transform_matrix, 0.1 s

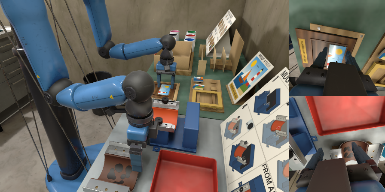R 423 -321 76, 0 0 -100, 0 -100 0, 94. L 428 195 27, 0 0 -100, 100 -4 0, 60. Base. Camera 531 -711 521, -20 83 -52, 98 22 -3
right matrix: 1.000 0.000 0.000 0.423 0.000 -1.000 0.000 -0.321 0.000 0.000 -1.000 0.076; gripper: 0.094
left matrix: 0.041 0.999 -0.005 0.428 0.999 -0.041 -0.004 0.195 -0.005 -0.005 -1.000 0.027; gripper: 0.060
base: 0.000 0.000 0.000

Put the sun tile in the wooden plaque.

left matrix: 0.042 0.999 -0.004 0.428 0.999 -0.042 -0.005 0.195 -0.005 -0.004 -1.000 0.027; gripper: 0.066
